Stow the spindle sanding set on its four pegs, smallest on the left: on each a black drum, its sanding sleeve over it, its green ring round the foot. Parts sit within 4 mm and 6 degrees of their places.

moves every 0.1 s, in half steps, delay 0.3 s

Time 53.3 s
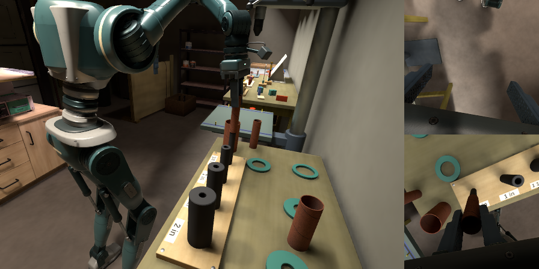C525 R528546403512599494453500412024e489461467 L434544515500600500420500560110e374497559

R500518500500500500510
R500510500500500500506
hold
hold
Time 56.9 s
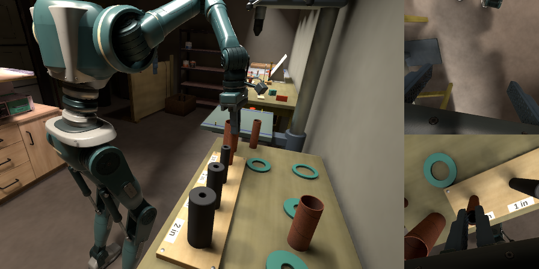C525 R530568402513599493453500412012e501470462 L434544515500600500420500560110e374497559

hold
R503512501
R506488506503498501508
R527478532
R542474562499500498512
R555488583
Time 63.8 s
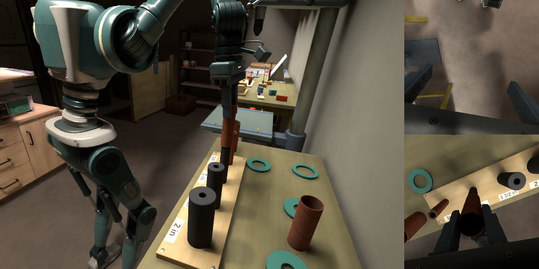C525 R520546378512599494454500411031e497450442 L434544515500600500420500560110e374497559

R500522500
R500518500499500498510
R500512500499500498506
R500504500500500500500
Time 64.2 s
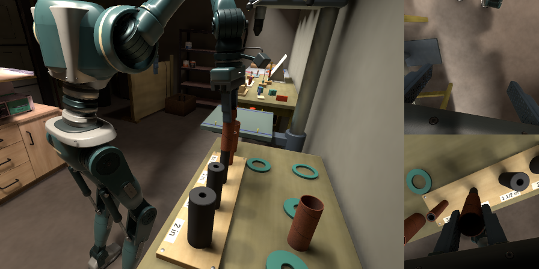C525 R520549378512599494453500411031e498450441 L434544515500600500420500560110e374497559

hold
R502492499
R507460496
R511430495
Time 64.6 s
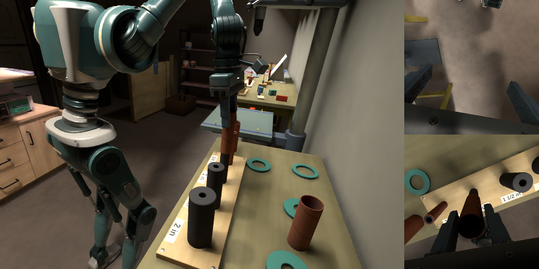C525 R520551378512599493453500411037e499450439 L434544515500600500420500560110e374497559

R507436496
R502462499500500500497
hold
R499500498500500500496
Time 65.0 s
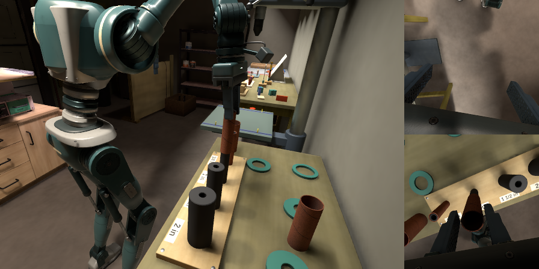C525 R522541378513599493454500411037e495449444 L434544515500600500420500559110e374497559

R500504500500500500497
R500502500
R500500500500500500497
hold
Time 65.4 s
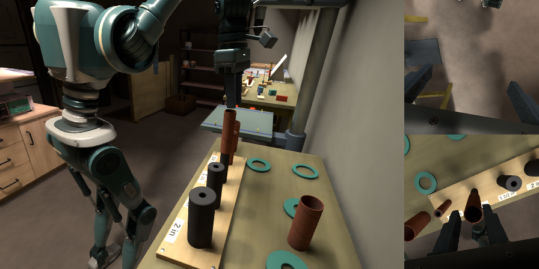C525 R522539377513599493453500411033e494449445 L434544515499600500420500560110e374497559

R500500500500500500497
hold
R500500500500500500497
hold
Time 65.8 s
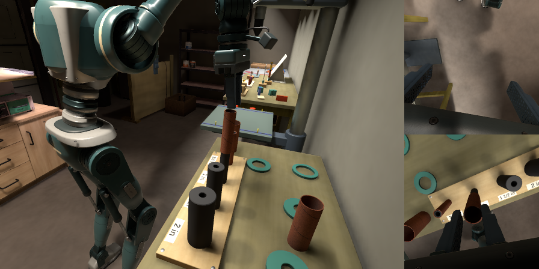C525 R522539378513599494453500411025e494449445 L434544515500600500420500560110e374497559

R500500500500500500497
R500502500
R500520500
R502540499
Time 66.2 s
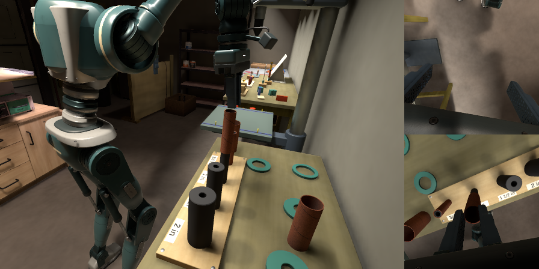C525 R522539378513599494453500411019e494449445 L434544515500600500420500560110e374497559

R502556499
R500568500
R500574500
R502576499
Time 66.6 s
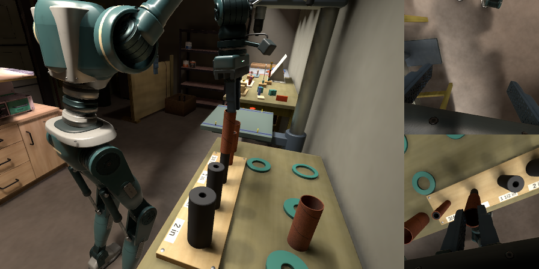C525 R522543377513599493453500411019e496450443 L434544515500600500420500560110e374497559

R502576499
R502574499
R503564501
R504550499
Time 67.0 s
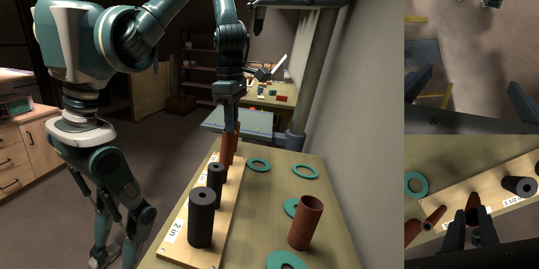C525 R522559377512599493453500412019e504453433 L434544515500600500420500560110e374497559

R502530499
hold
hold
hold
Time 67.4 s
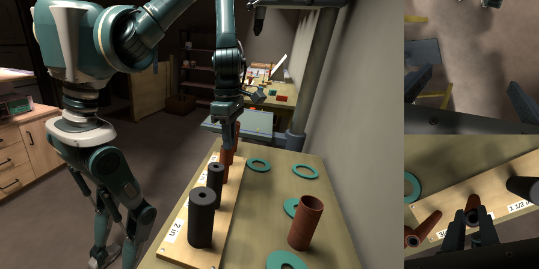C525 R522568378513599493453500412019e508455427 L434544516500600500420500559110e374497559

R504504499
R506482494501500502508
R530474468
R548476439500500500512
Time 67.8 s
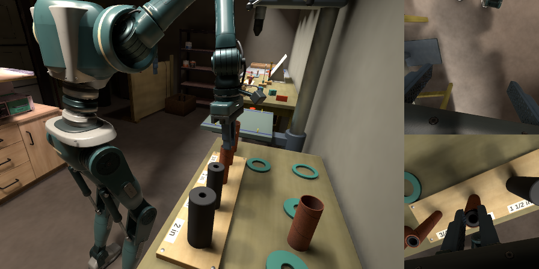C525 R521568378513599493453500412019e507455428 L434544515500600500420500559110e374498559

R559492421
R566502415500500500509
R568504414
R568504416499500498511
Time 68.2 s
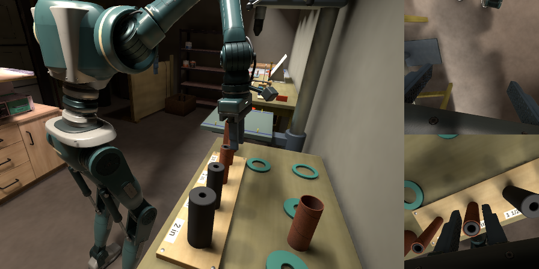C525 R529564369512599494453500412035e511459425 L434544515500600500420500559110e374497559

R568504416
R564506417498500501510
R557506428
R550506438499500498500
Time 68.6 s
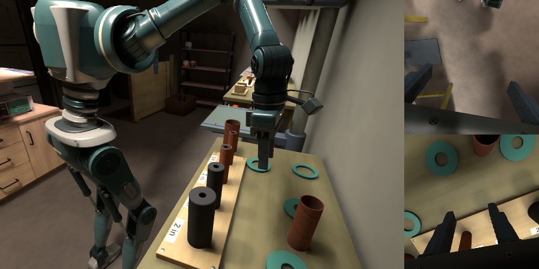C525 R544565350512599494453501412054e518470411 L434544515500600500420500560110e374497559

R541508450
R532512461
R518508478
hold
